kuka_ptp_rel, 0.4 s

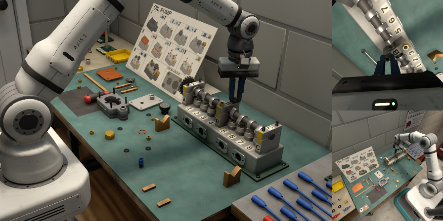R joints 7 38 85 0 57 -66, 663 -69 152, 0 0 -100, -86 51 0, 12. Torso joints 483. Base. Camera -135 -857 709, 50 72 -48, 83 -56 1

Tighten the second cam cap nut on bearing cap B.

PTP_REL {A1 -0.02, A2 -0.05, A3 0.11, A4 -0.02, A5 -0.08, A6 50.03}
GRIP(6.2)
